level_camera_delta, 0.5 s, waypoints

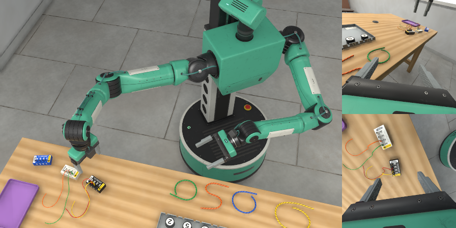R -357 1243 718, -1 100 1, 58 0 82, 90. L 94 1320 778, -89 31 -34, -36 -1 93, 100. Camera 1402, -3 80 60, 100 3 0

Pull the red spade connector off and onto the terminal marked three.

R501495502500500500500 L500500500
